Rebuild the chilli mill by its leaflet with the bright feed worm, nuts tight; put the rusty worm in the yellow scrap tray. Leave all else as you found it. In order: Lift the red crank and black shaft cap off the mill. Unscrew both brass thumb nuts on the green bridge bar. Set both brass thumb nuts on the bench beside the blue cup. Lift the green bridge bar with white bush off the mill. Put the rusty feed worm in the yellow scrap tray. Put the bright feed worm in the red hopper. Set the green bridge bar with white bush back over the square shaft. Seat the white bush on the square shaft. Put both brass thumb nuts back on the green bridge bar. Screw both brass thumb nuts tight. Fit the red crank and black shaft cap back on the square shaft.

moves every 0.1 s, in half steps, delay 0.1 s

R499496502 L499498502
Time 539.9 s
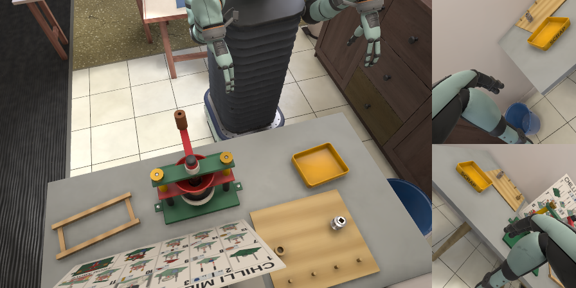C558 R501645397500600500531500405081t513490603i518589604m503590605e481655466 L602641416500600500469500595080t513510603i518411604m503410605e584650486

R499490502e474494492 L499490502e521496503
R501476503498500499500e429478483 L501474503e556484507
R501460503e399454475 L501458503498500499500e581466512
R498450503e414442474 L498450503e587450513
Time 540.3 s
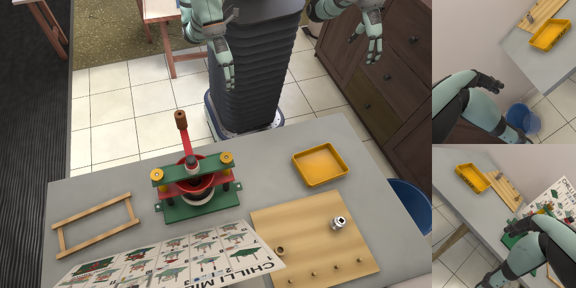C558 R501642397500600499531499405081t513490603i518589604m503590605e475653464 L602638415500600500469500595080t513510603i518411604m503410605e589649486

R498450503e458444485 L498450503e591440510
R501456503e488452498 L502458501e589438510
R502468501e492456507 L503470502501500503500e563442515
R502484501502500501500e491470508 L503484502e529464514
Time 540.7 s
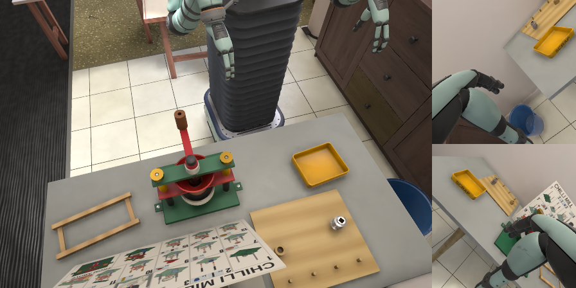C558 R501632397501600499531499405081t513490603i518589604m503590605e464642461 L602628416501600500469501595080t513510603i518411604m503410605e608637488

hold
hold
hold
L500496500
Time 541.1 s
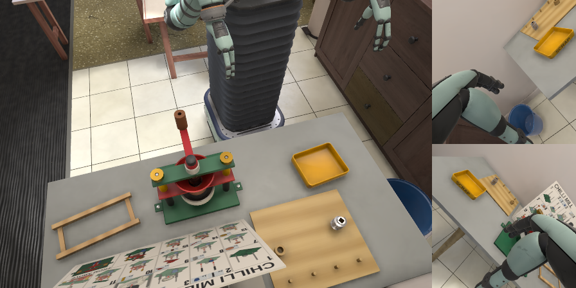C558 R501632397500600500531500405081t513490603i518589604m503590605e462638462 L602627416500600500469500595080t513510603i518411604m503410605e612632490

Rt500501500i500499500m500499500 Lt500499500i500501500m500501500
R502492501498496499500t500506501i500494501m500493500 L495494504500504500500t500494501i500506501m500507500
R505486496498490499500t500511501i500489501m500488500 L489488503500510500500t500489501i500511501m500512500
R508480491500480500500t500515501i500486501m500488500 L478482501500518500500t500485501i500514501m500512500
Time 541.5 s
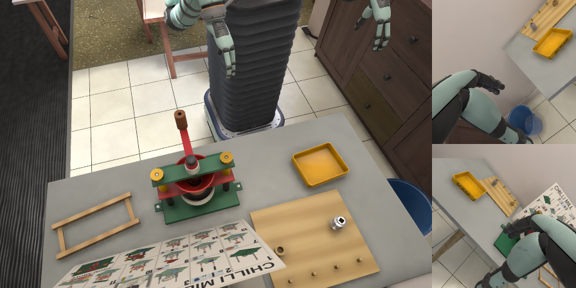C558 R502631397500600500533500406079t513493604i518585605m503585605e462638462 L601627416500600500471500596079t513507604i518415605m503415605e611632490

R512472486500472500500t500513500i500488500m500488500 L469476501500528500500t500487500i500512500m500512500
R516468484500468500500t500511500i500489500m500488500 L463474500500532500500t500489500i500511500m500512500
R517466482500466500500t500511500i500490500m500488500 L463472500500534500500t500489500i500511500m500512500
R517466482500466500500t500506500i500495500m500495500 L462470501499534502500t500494500i500505500m500505500e516484477
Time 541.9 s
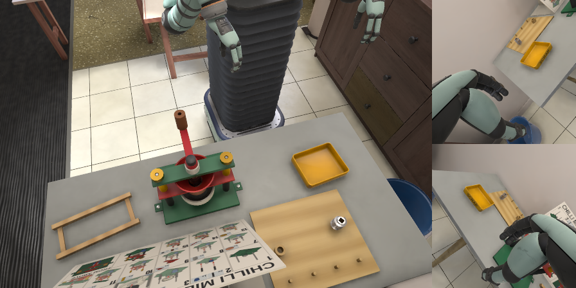C558 R505625393500600500552500415048t513509605i518569606m503570605e462635454 L594622415500600500492500600048t513491605i518431606m504430605e611631487

R517466482498466499500t500504500i500496500m500495500 L462470501499534502500t500496500i500504500m500505500e534476478
R517466482498466499500t500501500m500499500 L464472502500534500500t500499500i500502500m500501500e528474475
R519464483500464500500t501511498i500491498m500495499 L464472502500534500500t500489498i500509498m500505499
R516466484500464500500t500502500i500499500m500499500e503470451 L462472501499534502500t500498500i500501500m500501500
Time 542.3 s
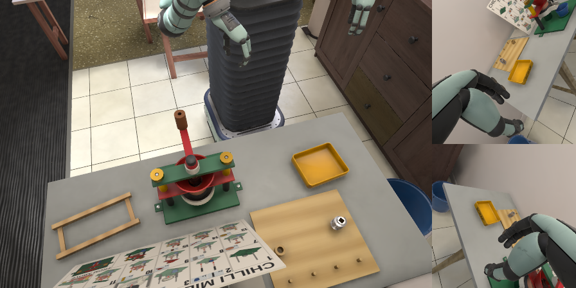C558 R508619389500600500573500431037t513514605i518564606m504564605e461630443 L586616415501600500518500598037t513486605i518437606m504436605e615627481

R516466484500466500500e507472456 L461470500501536503500
R517466482500468500500 L462472501502534501500
R516468484498468499500 L467474502500532500500
R513474489498474499500 L474478501499526502500t500501500
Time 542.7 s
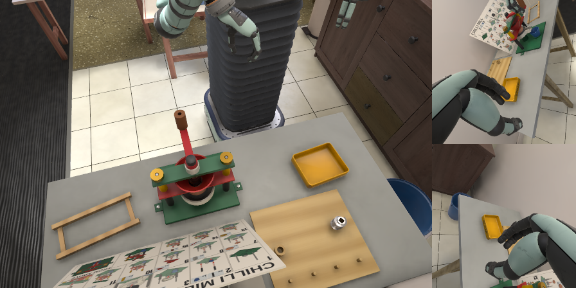C558 R512612384500600500588500453034t513516605i518563606m504563605e461622432 L578611415500600500543500590034t513484605i518437606m504437605e616622475

R508480493500482500500 L483484502499516502500
R504488498500490500500 L491488504500508500500
R502494501
hold
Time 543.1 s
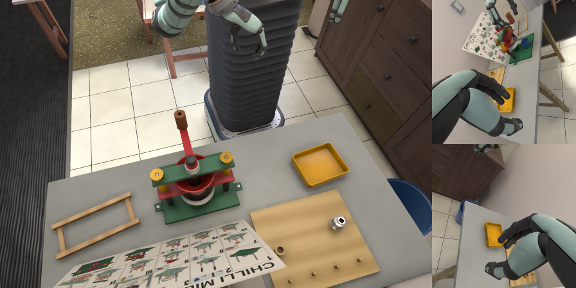C558 R514609383500600500593500464034t513516605i518563606m504563605e461618427 L574608415500600500552500585034t513484605i518437606m504437605e617620472

L499498502
hold
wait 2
L502496504
R501494505 L501494505e493502500
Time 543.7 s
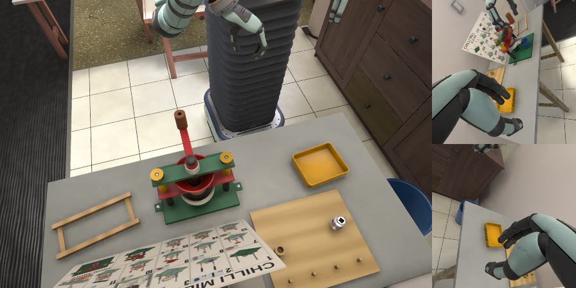C558 R514609383500600500593500463034t513516605i518563606m504563605e461618427 L574608415500600500552500585035t513484605i518437606m504437605e617619471

Le493502500
hold
hold
hold
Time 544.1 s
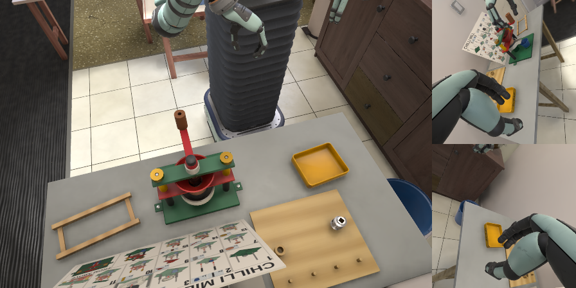C558 R514609383500600500593500463034t513516605i518563606m504563605e461618427 L574608415500600500552500585035t513484605i518437606m504437605e616620472

B502497500
B506490499
B512482498
B518474497
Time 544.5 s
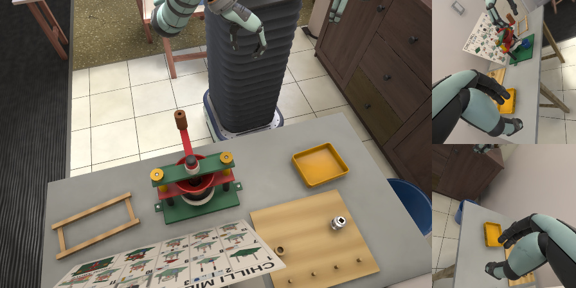C558 R513608382500600499593500463034t513516605i518563606m504563605e459618426 L573608414499600500552500585035t513484605i518437606m504437605e615620470

B523465496
B527458496
B531453495
B534449495
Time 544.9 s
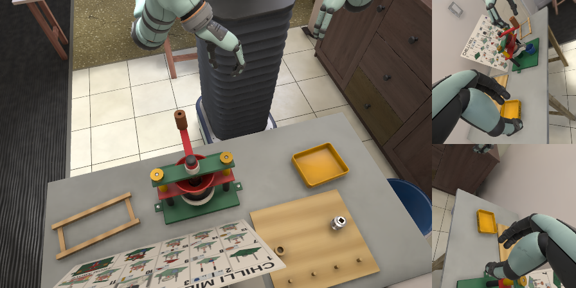C558 R498609366500600500593500462034t513516605i518563606m504563605e448618413 L559608397500600500553500585035t513484605i518437606m504437605e603620455

B536446494
B536445494
B536445494
B536446495
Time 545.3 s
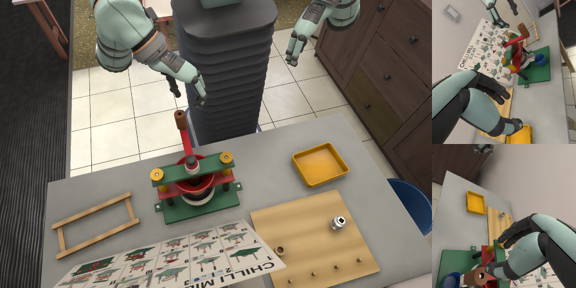C558 R478609344500600500592500460034t513516605i518563606m504563605e429618393 L539608374500600500555500584035t513484605i518437606m504437605e585620432

B534448495
B531452495
B528458495
B524465496
